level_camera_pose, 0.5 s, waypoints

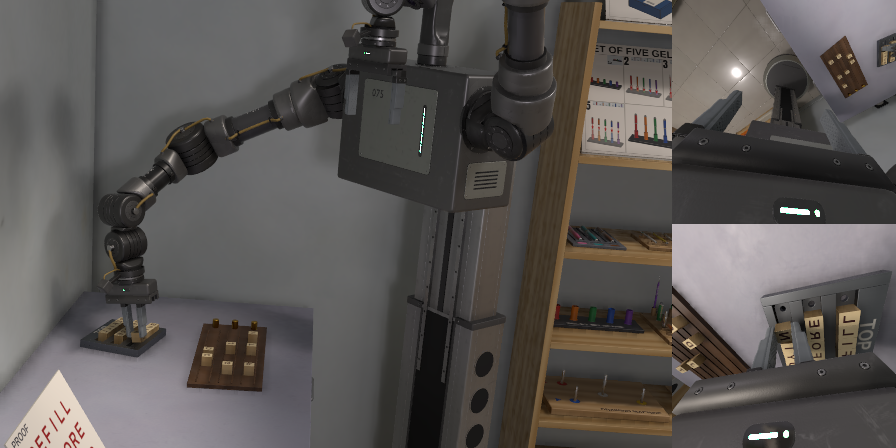R -398 767 1912, 15 99 -4, -96 16 24, 21. L 81 184 1609, 0 100 0, -64 0 77, 110. Camera 1562, 2 24 97, 100 -8 0
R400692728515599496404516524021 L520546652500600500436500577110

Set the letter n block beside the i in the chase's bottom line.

R401694730504600499403504524000
